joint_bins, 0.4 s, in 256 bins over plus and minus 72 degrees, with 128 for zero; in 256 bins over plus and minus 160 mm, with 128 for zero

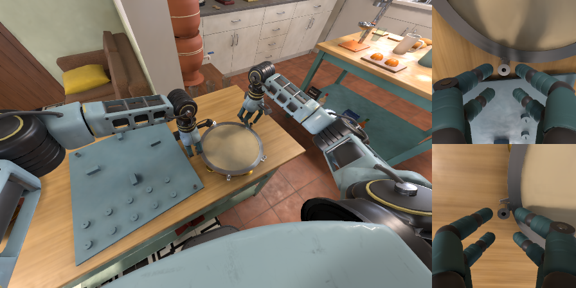R joints 51 45 -43 84 -119 103 100, 532 -312 69, 1 0 -100, -26 97 0, 26, tips 18 -21 131, 19 21 131, -19 20 131, -19 -20 131. L joints 93 8 -104 84 -86 77 -96, 454 -29 68, 0 0 -100, -99 -16 0, 26, tips 19 21 131, 19 -21 131, -19 -20 131, -19 20 131. Torso joints 681. Base. Head -18 54. Camera 124 -23 551, 55 -17 -82, -30 -95 0

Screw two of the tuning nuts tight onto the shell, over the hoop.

131 133 119 134 135 125 55 59 128 128 128 128 128 128 128 129 128 128 128 128 129 125 127 129 129 127 212 59 128 128 128 128 128 128 128 128 128 128 128 128 128 128 128 128 128 128
